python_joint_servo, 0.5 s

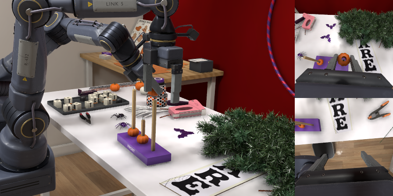R joints -3 1 -36 75 -16 93 -36, 321 -501 302, 0 0 -100, 0 -100 0, 110. L joints -47 64 41 56 -81 83 80, 454 -278 244, 64 -5 -76, -8 -100 0, 40. Torso joints 504. Base. Camera -254 -1316 571, 53 80 -27, 84 -54 3
right.servo_j([-0.048, 0.019, -0.631, 1.308, -0.281, 1.618, -0.624])
right.gripper.move(0.110)
left.servo_j([-0.814, 1.119, 0.722, 0.983, -1.415, 1.452, 1.394])
left.gripper.move(0.040)
torso.move(0.504)
base.move(0.000, 0.000, 0.000)

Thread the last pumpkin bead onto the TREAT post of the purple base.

left.servo_j([-0.784, 1.152, 0.691, 1.090, -1.446, 1.378, 1.499])
left.gripper.move(0.037)
